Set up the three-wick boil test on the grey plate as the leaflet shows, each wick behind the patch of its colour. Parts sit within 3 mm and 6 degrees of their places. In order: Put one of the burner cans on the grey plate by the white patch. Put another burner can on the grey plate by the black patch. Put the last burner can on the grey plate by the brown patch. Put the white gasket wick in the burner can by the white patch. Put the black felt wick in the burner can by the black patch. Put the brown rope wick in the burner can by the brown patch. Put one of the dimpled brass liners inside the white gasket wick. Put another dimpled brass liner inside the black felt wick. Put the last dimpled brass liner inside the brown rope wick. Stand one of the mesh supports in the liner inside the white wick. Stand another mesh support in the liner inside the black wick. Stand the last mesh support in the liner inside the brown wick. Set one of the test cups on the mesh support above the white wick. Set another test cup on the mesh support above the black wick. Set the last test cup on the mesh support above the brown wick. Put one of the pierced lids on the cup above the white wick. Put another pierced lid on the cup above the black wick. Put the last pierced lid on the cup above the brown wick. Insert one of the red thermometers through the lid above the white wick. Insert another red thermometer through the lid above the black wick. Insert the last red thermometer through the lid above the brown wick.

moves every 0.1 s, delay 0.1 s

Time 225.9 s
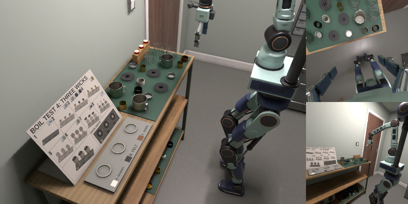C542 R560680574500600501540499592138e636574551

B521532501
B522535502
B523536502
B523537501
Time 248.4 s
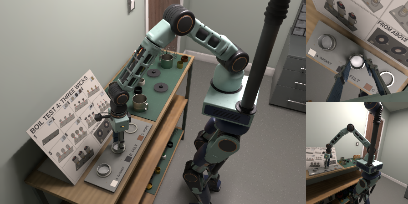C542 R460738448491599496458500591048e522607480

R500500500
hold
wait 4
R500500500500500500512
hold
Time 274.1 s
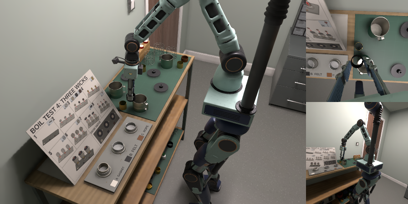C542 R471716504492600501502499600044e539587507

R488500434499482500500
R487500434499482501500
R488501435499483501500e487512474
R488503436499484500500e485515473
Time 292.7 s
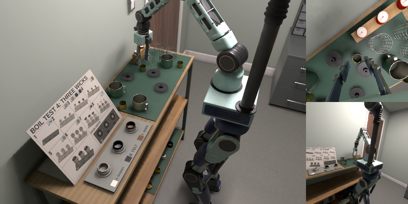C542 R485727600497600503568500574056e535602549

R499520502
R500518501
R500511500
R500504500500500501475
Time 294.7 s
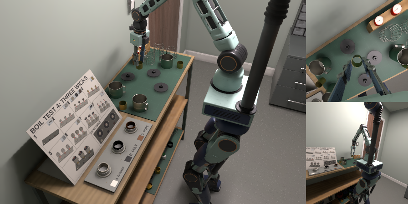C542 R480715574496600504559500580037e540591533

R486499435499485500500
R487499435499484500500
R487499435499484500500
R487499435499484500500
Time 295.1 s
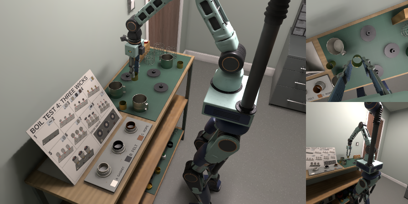C542 R474714546495600502539500592037e540588523

R487499435499484500500
R487498436500484500500
R487498436500484500500
R487499435499484500500
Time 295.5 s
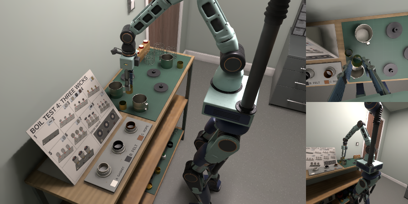C542 R468714518495600501516499599037e539587513

R487499435499483500500
R487499436499484500500
R487499435500484500500
R487499435500484500500
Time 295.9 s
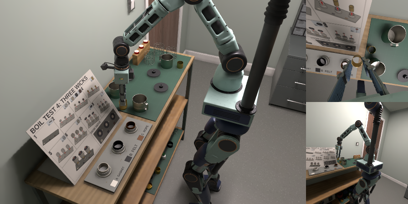C542 R462713486496600500488499599037e534590504

R487499436499484500500
R487499436499484500500
R487499437499484501500
R487499435499484501500
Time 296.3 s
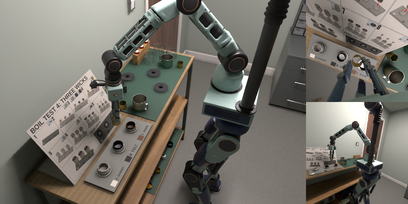C542 R457713462496600499468500595037e527597494

R487499435499485501500
R487499436499487501500
R487502438499490501500
R487505440500492500500
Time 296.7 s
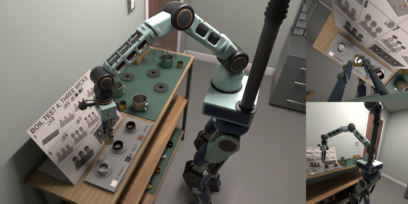C542 R451712434496600497450500587037e520608481

R490513452500495500500
R493519466499498501500
R496519483
R498516494
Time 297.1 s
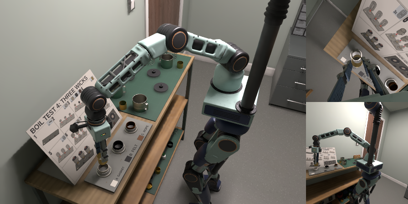C542 R448719418496600498446500584037e516621471

R499509500
hold
hold
R500500500
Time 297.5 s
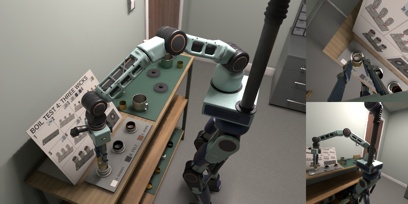C542 R448722418496600497446500584037e515622471

hold
R500502500
R500504500
R500506500
R500506500
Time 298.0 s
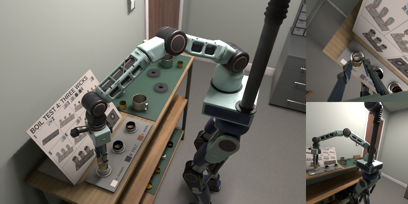C542 R448723418496600497446500584037e515623471

R500505500
R500505500
R500506500
R500506500
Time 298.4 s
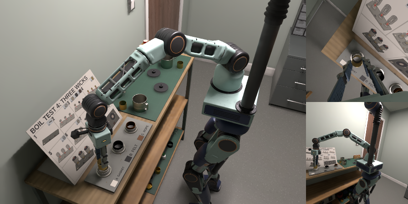C542 R448725418496600497446500584037e515624470

R500505500
R500505500
R500506500
R500506500
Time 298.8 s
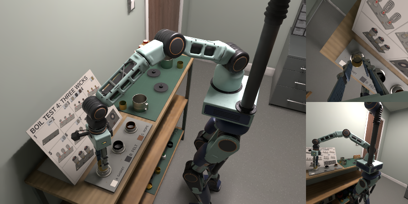C542 R448728418496600497446500584037e514625470

R500505500
R500505500
R500505500
R500505500
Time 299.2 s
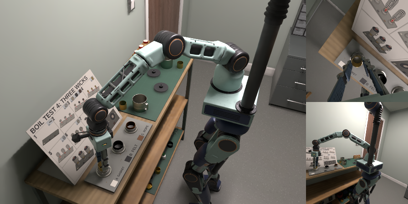C542 R448730418496600497446500584037e514626470

R500505500
R500505500
R500504500
R500500500
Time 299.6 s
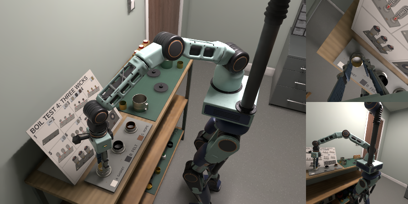C542 R448732418496600497446500584037e513627470

hold
hold
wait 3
R500500500500500500512
hold
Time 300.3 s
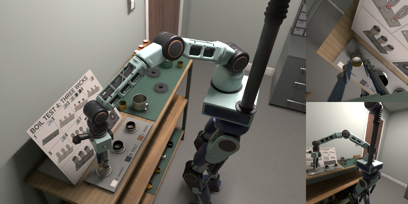C542 R448732418496600497446500584039e513627470

hold
hold
hold
R500494500
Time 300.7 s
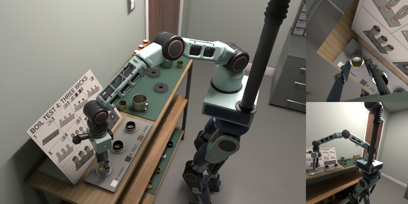C542 R448732418496600497446500584050e513627470

R500485500
R502477511500501500500
R504472526500502500505
R505473543500506500500
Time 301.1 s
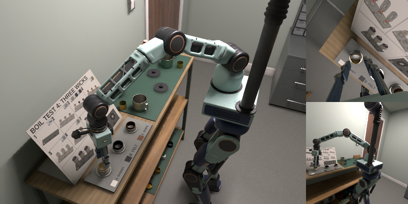C542 R449722425495600497448500585054e516619474

R507478556500510500507
R509484564501512499500
R509486566501514499500
R509488566500515499500
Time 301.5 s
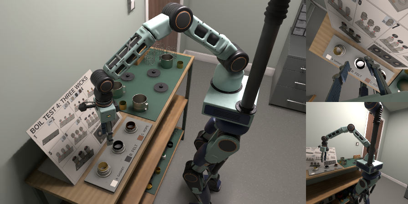C542 R452715449495600498463500593057e523603488

R509489566500515499500
R509489567501515499500
R509488565501514499500
R509488566501514499500
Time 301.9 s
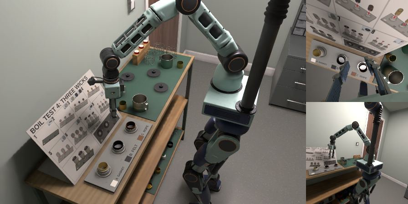C542 R457709481495600499487500599057e531593501

R509489566500515500500
R508491565500514500500
R508494562501511499500
R507504550501507499500
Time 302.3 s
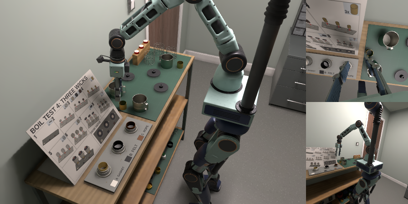C542 R460706509494600500505500600057e537588510

R505514538
R503518521
R501517508501501500500
R500511501
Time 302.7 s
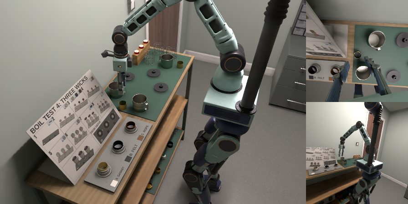C542 R461713517495600500507500600057e535590514

hold
R500500500500500500500
hold
hold
R499505500
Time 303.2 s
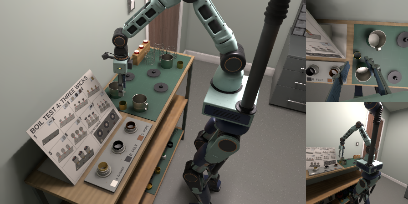C542 R461714517495600500508500600057e534590514

R497511500
R497521500
R499530500
R500533501
